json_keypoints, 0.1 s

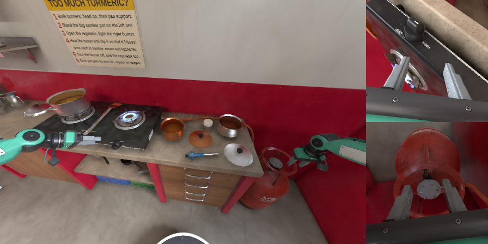R 496 -635 749, 8 -2 -100, 18 98 0, 48. L 559 438 895, 53 -59 -62, 17 78 -60, 56. Base. Head -1 40. Camera 138 -2 1367, 76 -1 -64, -2 -100 0
{"right": {"points": [486.0, -633.0, 869.1, 489.6, -668.4, 749.5, 501.8, -601.2, 749.5]}, "left": {"points": [495.7, 508.7, 968.6, 565.1, 467.7, 872.0, 552.4, 408.7, 917.5]}, "base": [0.0, 0.0, 0.000], "head": [-0.018, 0.698]}

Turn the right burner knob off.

{"right": {"points": [485.8, -633.1, 869.2, 489.5, -668.5, 749.6, 501.7, -601.3, 749.6]}, "left": {"points": [493.7, 505.4, 951.4, 554.9, 449.6, 855.9, 543.6, 395.7, 913.3]}, "base": [0.1, 0.0, 0.000]}
